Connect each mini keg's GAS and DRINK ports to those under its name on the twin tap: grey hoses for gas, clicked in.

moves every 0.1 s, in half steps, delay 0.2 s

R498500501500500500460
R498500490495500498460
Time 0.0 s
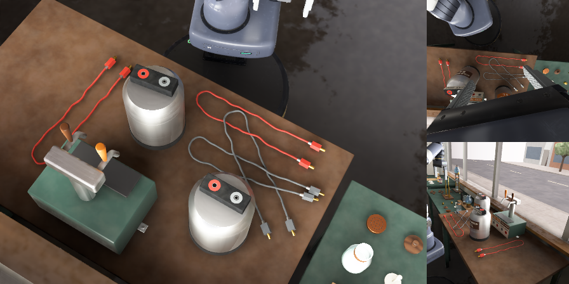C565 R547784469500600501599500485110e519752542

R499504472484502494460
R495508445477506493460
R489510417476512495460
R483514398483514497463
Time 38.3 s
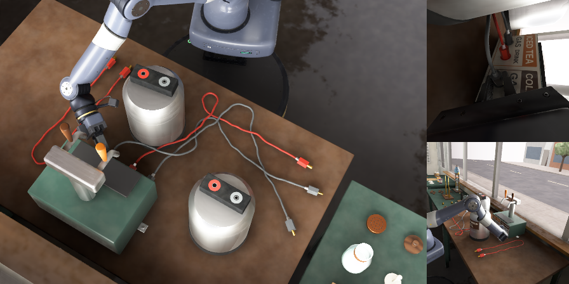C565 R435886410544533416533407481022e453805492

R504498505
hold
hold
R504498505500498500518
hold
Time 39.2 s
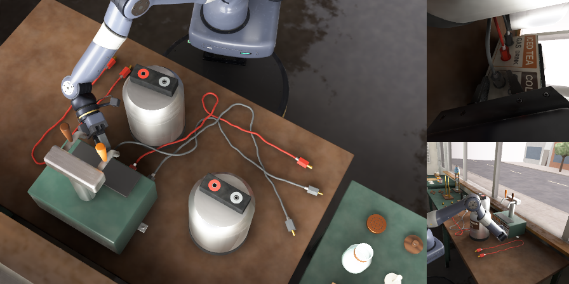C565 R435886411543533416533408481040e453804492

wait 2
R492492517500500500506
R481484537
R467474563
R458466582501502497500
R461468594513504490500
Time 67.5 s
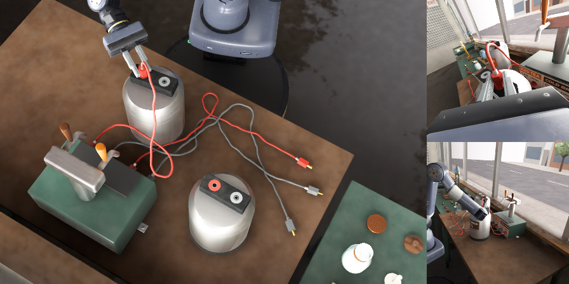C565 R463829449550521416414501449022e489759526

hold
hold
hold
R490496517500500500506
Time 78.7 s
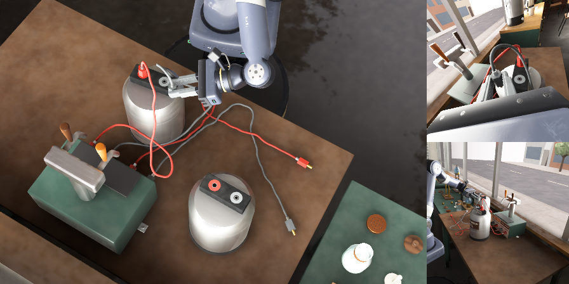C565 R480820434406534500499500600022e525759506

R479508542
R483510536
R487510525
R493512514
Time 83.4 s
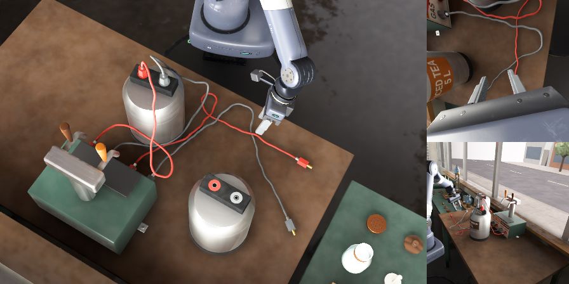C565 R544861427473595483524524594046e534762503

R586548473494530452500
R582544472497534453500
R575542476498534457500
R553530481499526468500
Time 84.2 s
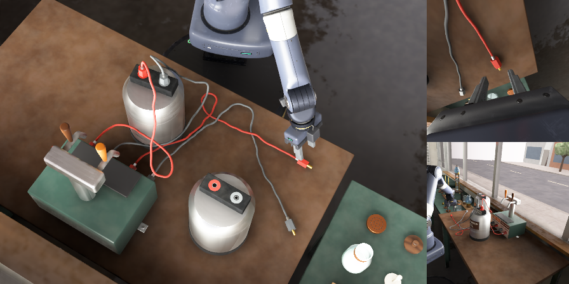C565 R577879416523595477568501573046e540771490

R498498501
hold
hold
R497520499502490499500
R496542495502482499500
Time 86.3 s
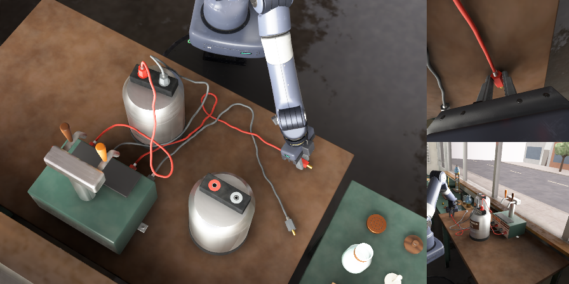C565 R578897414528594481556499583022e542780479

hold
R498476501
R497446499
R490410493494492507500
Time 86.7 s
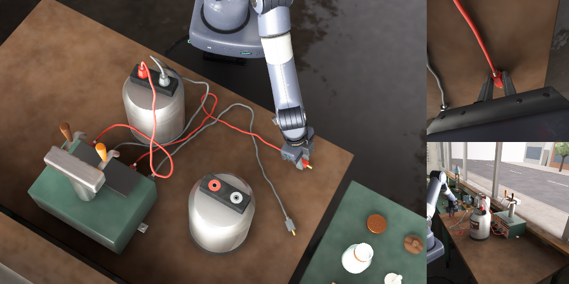C565 R578897414529594481556499583022e542780479

R480392485489482514500
R472396475482474523500
R461416467479468531500
R457430462477466537500
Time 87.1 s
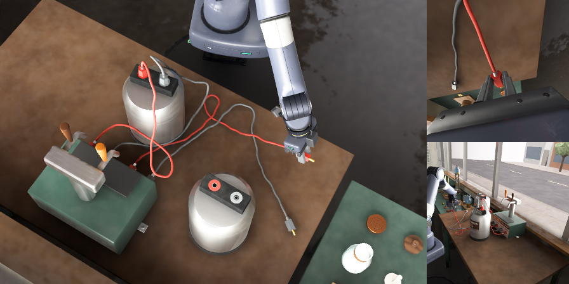C565 R575877412524595478548508587022e539773487

R456436460478466538500
R457440462480466539500
R454440461481468541500
R454440461482470543500
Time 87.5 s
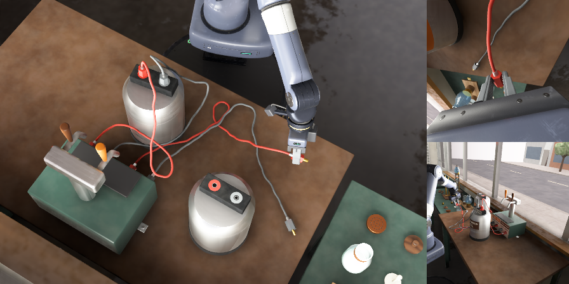C565 R566862403505594466519532593022e537768492

R453440459483472545500
R452440460485474546500
R451438458486474548500
R449438459487476550500
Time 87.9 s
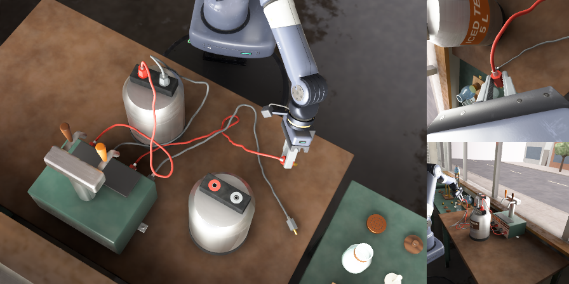C565 R556850394484587454485544588022e537767494

R449438459489480549500
R448436457490482551500
R446436458491484554500
R446436456493486553500
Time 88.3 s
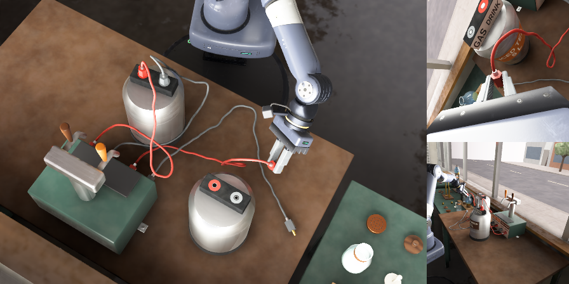C565 R545836385463573442455540580022e538768494

R445440455494488555500
R440452450496490554500
R437464447499494553500
R447480454501496541500
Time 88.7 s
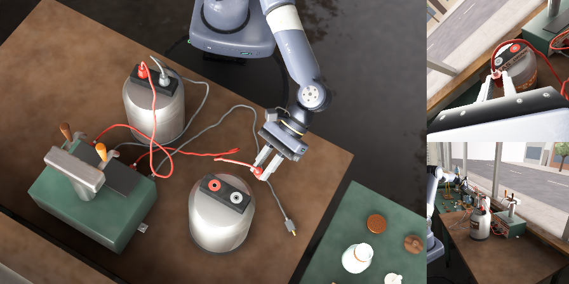C565 R533823375444551435434520573022e538770490

R464494468501498528500
R481498487
R492500497500500504500
hold
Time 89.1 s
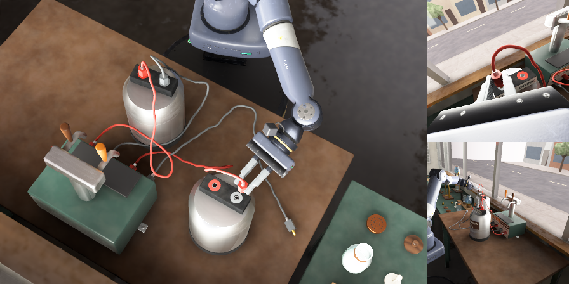C565 R524820366434536434430500571022e538776482

hold
hold
hold
R498496505
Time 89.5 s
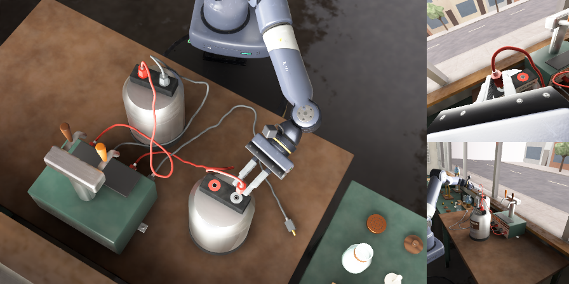C565 R523820365433535434430500571022e538777481

R498494505
hold
hold
hold
hold
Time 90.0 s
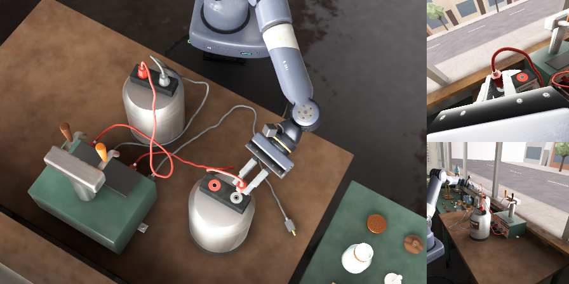C565 R523820366434535434430500571022e538777482

hold
R482500508
R464502514
R455502518500498500500
R455502518
R454504519
R457506517
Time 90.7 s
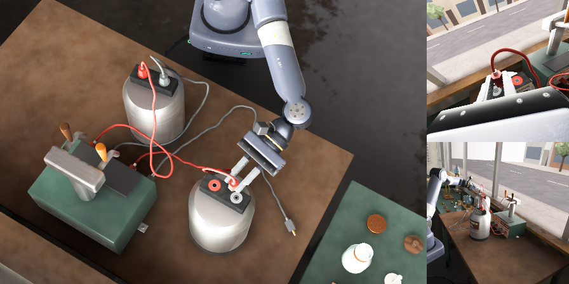C565 R517820368434535434429500571022e535774484

R467510515
R480510509
R489512505
R496512502
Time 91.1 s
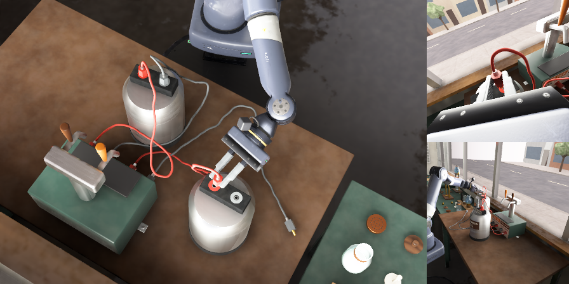C565 R509822371434535433429500570022e531771486

R499514503502500499500
R499516503
hold
hold
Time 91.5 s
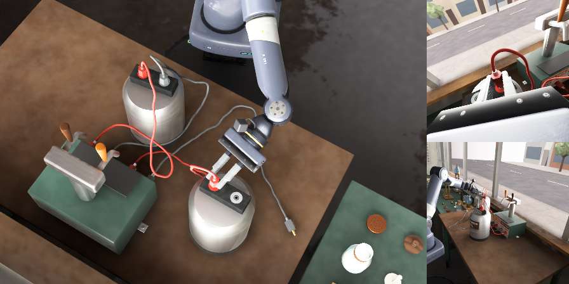C565 R508825371434535434429500570022e531772486

R499508503502500499500
hold
R497510503
R497520503503500497500
R499532503505500496500
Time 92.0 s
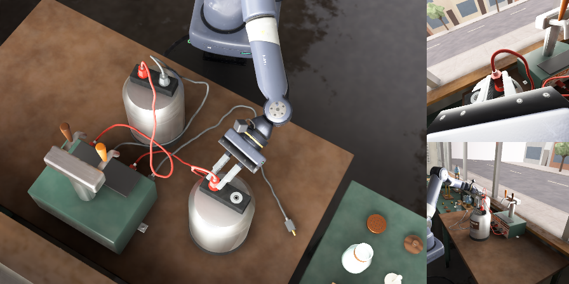C565 R508826371434535433429500570022e531772485

R499536503505500498500
R499542503507500497500
R498542501
hold
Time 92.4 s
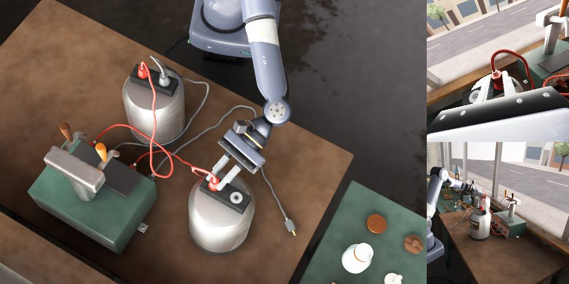C565 R508828371435535433429501570022e531772485

hold
R496514502505500498500
R496498502504500498500
R496494502
R499494503502502499500
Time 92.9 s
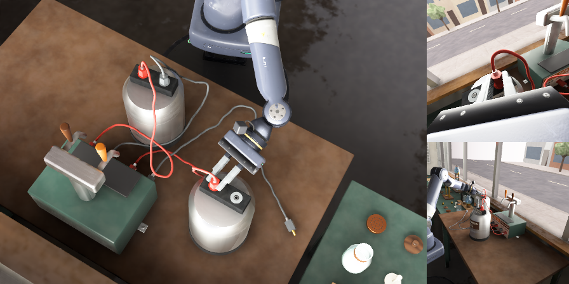C565 R508829371434535433429500570022e531773485

hold
R499494503
R499494503500500500518
hold
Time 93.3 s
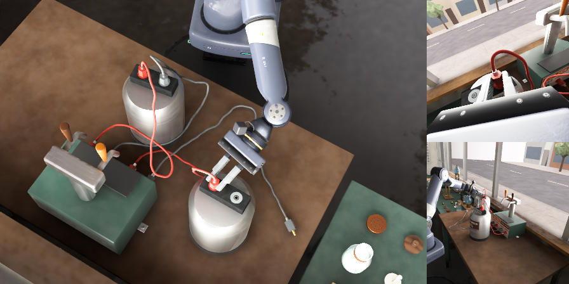C565 R508829371434536434429500570022e531773485

hold
hold
hold
hold
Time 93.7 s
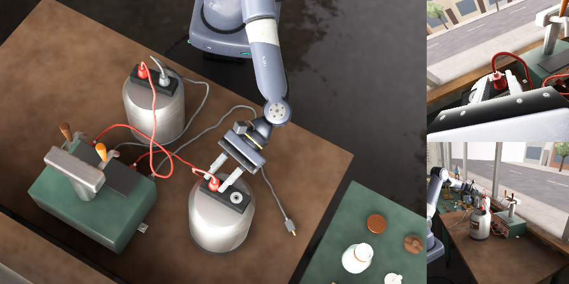C565 R508828371434536434429500570040e531772485

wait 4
R498500501
hold
hold
hold
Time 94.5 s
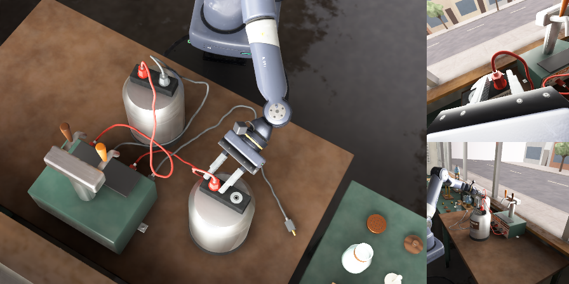C565 R508828371434536434429500570040e531773485

R512490517498500501506
R530484533499500498500
R554482548497504488500
R572488553494508476500
R574506539492512462500
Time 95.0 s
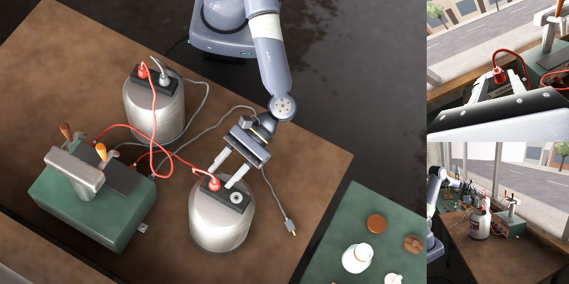C565 R512826375435537434429501571046e532771487

R564524522491518451500
R556536508490522448500
R554542502492522449500
R549546498494522448500
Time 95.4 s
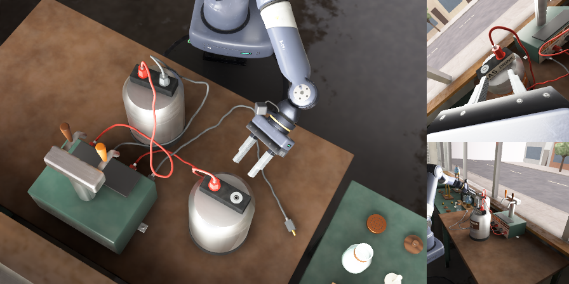C565 R528829382441551438442526577046e536768493

R548546494494524448500
R546546490495526450500
R543550488496528451500
R539552485496530451500
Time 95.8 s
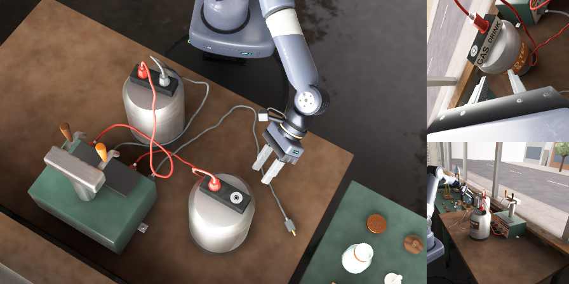C565 R539839381453569444471548583046e539771489

R537552484496532451500
R533550485499532452500
R530550484499534454500
R528548483500536456500
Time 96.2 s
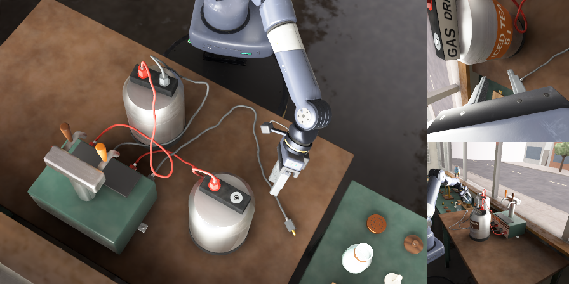C565 R548851377468582451510554584046e540777482

R528548483503536457500
R528546483504536459500
R526546484504538459500
R526544484505538458500
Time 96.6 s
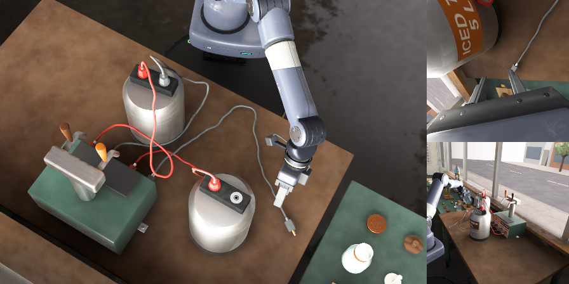C565 R555862373485590459549543576046e540784475

R528544483508538459500
R528544483509538461500
R527542486510536463500
R519532489507528471500
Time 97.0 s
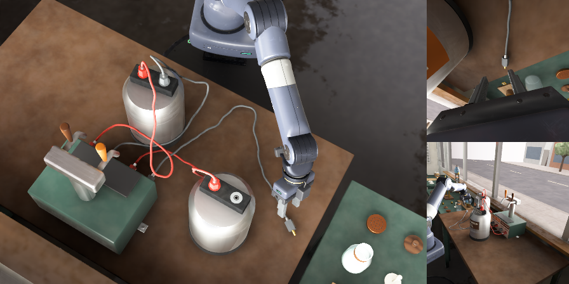C565 R561873369502594466579520558046e539793468

R510520493504520481500
R504508498502510490500
hold
R499498503
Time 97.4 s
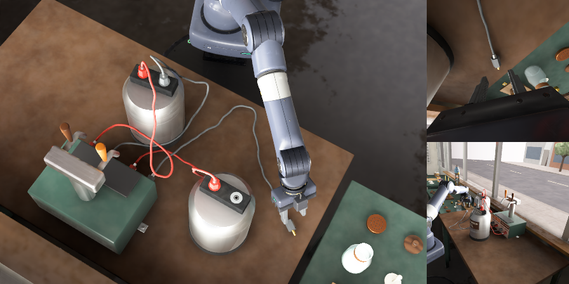C565 R565879366513594469591501542046e538800463

hold
R500502500
R499520498499502498500
R500540496
R498550496500502500500
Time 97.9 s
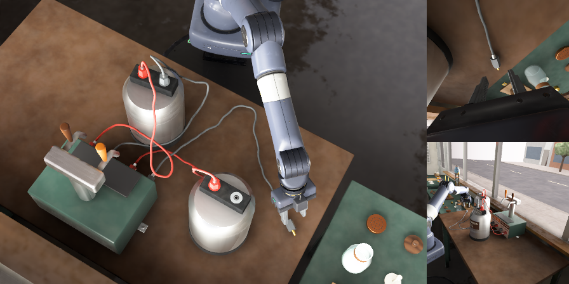C565 R566880366514594469591501542046e538801463

R498550496500502500500
R499546498499502498500
R498542501
R499530503
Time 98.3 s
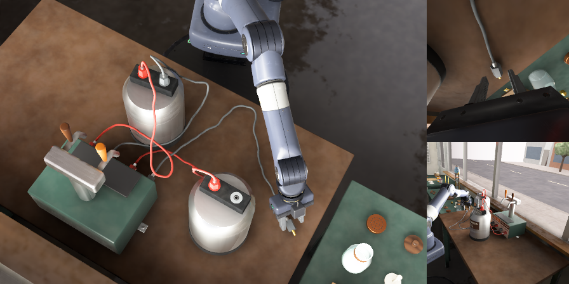C565 R566891365514594469592500540046e539806460

R499518503
R499508503
hold
hold
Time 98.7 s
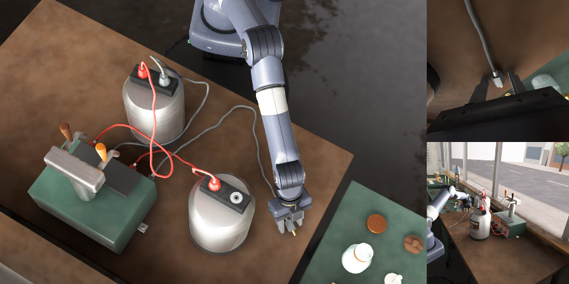C565 R566897365514594468592500540046e539809459

R499504503500500500460
R499504503500500500460
R499504503500500500460
R498504501501500502466
hold
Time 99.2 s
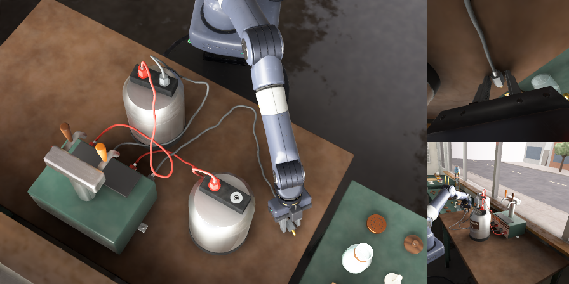C565 R566897365514594468592500540030e539809459

hold
R499504503502500499500
hold
hold
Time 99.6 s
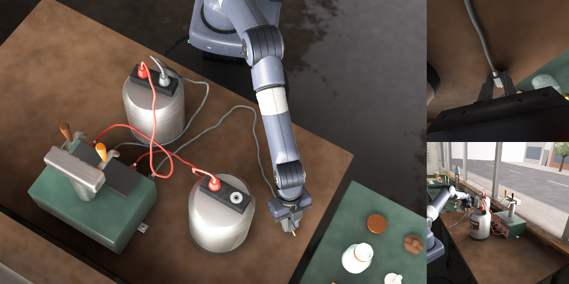C565 R566897365514594468592500540022e539810459

R499478503
R499446503
R494406501496492506500
R487388501491484515500
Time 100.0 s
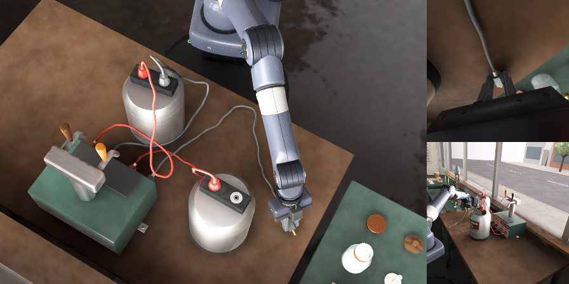C565 R566894365514594469592499540022e539809459

R481390502487476525500
R476406500485470535500
R473418499485466540500
R472426501487464541500
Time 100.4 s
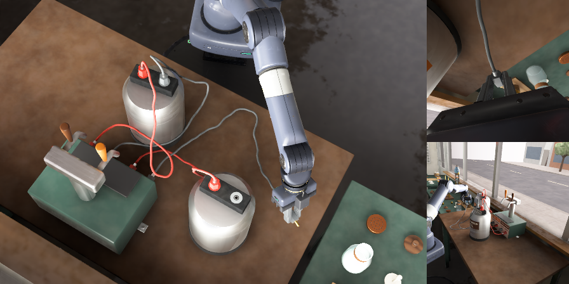C565 R563872365505593464584515552022e539798464

R472432501489466540500
R474432501487468541500
R474436501490468542500
R472434501491468543500
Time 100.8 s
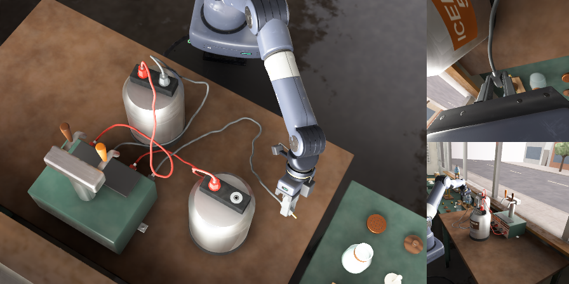C565 R557856364489588454559543568022e540790470

R472438501494470544500
R472436501494472544500
R470438502496472545500
R470438502497474547500
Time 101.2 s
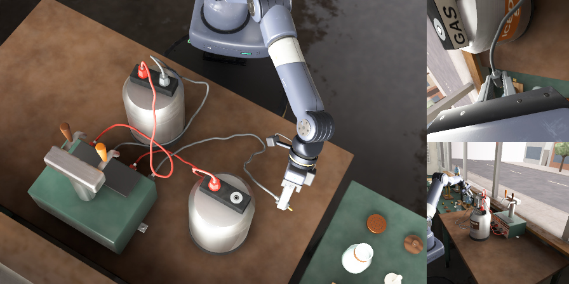C565 R551843364473579445524561575022e541784475

R470442502500476548500
R469442503500476550500
R463448501502478549500
R461452500504480549500
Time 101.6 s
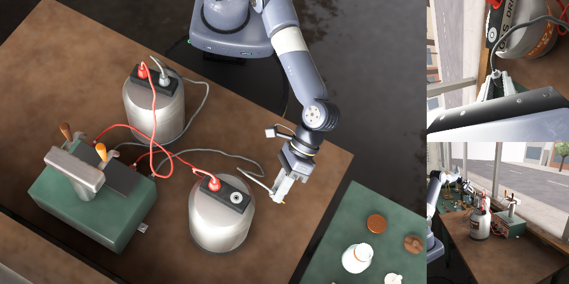C565 R545830364459566437486563576022e541780479

R456462500507482550500
R453468499509484551500
R452478500514486551500
R450488500517486549500
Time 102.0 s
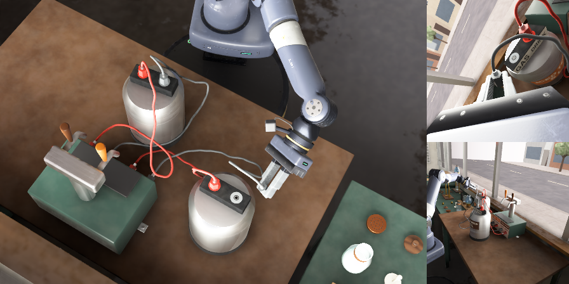C565 R536821364447551432452548574022e540777482

R450498500521488548500
R452502501522490545500
R461504502518492536500
R472502501512494523500
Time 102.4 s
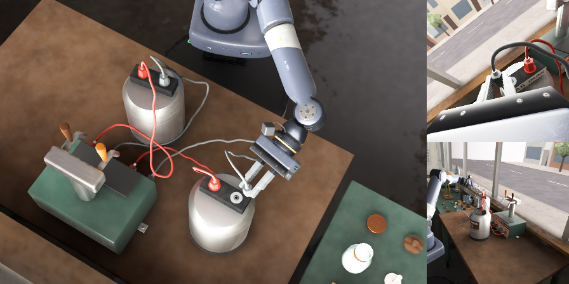C565 R526819363437539433433516573022e539777481

R486500502505498511500
hold
R499500503500500500500
hold
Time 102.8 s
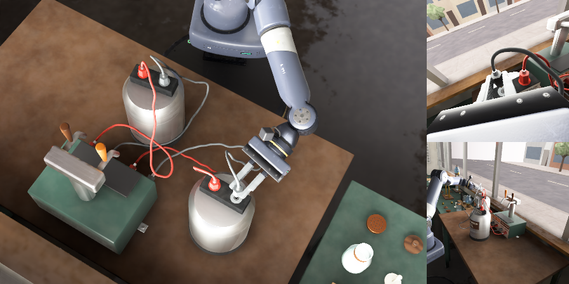C565 R521820363433534434429500571022e537778480

R499498503
hold
hold
R500510504
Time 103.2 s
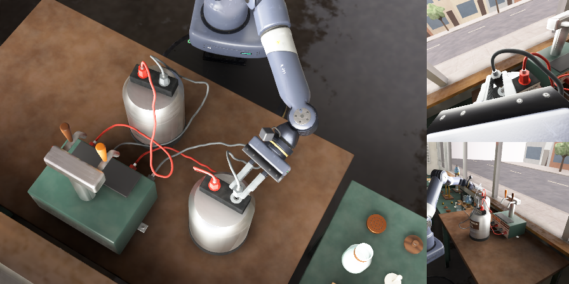C565 R521820363434535434429500571022e537778480

R500520504500498500500
R500522504
R497516503
R499516503501500497500
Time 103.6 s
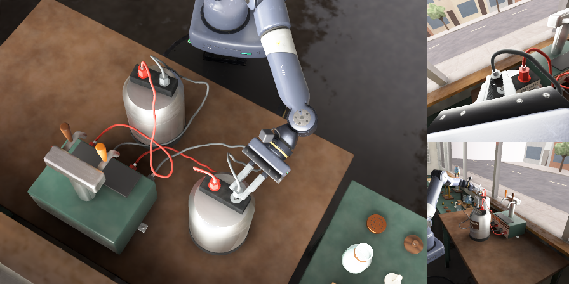C565 R522823363434534433429500570022e538778480

R499514503
R499510503
hold
hold
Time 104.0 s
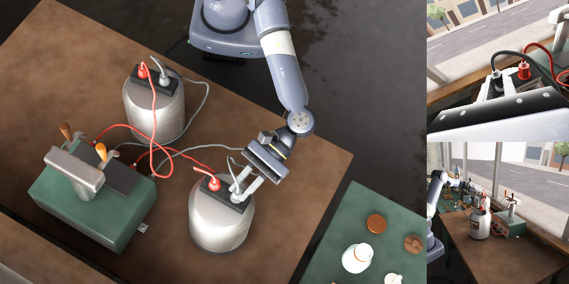C565 R521826363434534433429501570022e538779479

hold
R500516504504500498500
R500528504505500496500
R500534504
R500536504506500495500
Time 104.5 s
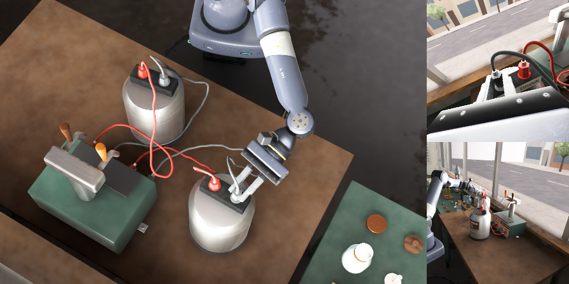C565 R521827363434535433429500570022e538779479

R500536504
hold
hold
hold
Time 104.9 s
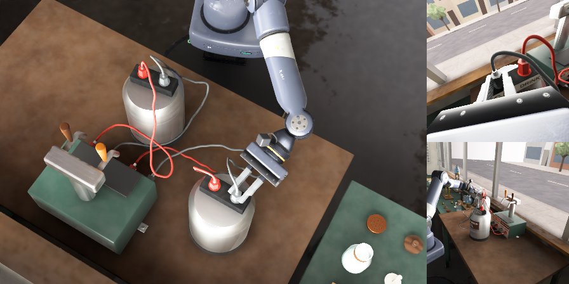C565 R521829363435535433429501570022e538780478

hold
R500512504506500499500
R500498504503500501500
R500494504
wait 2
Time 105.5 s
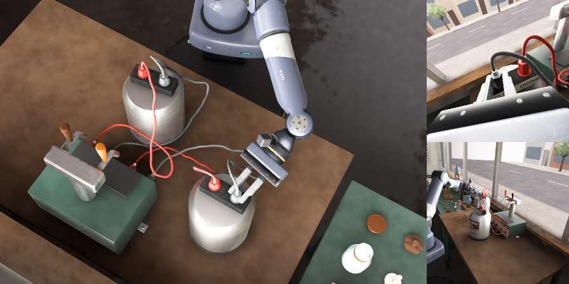C565 R521829363434535433429500570022e538780479

R500494504500500500518
hold
hold
R499498503
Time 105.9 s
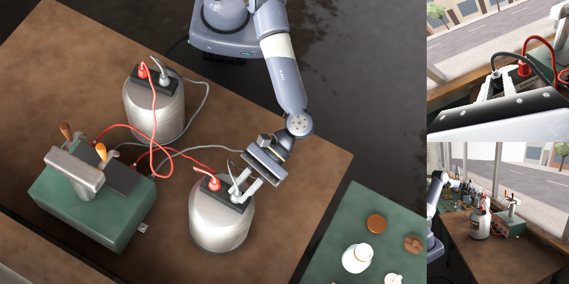C565 R521829363434535433429500570022e538780479

hold
hold
hold
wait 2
R511492515500500500506
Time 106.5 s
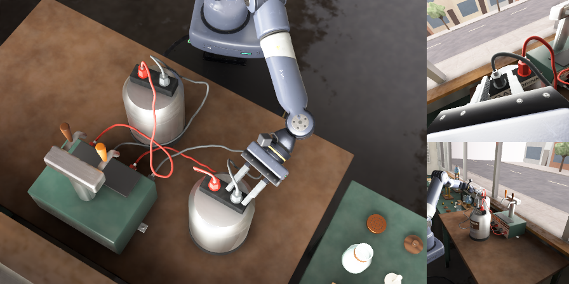C565 R521828363434535433429500570040e538779479

R525484531
R541472554498502496500
R552466573499504494500
R558460586499506492500
R558458590498506490500
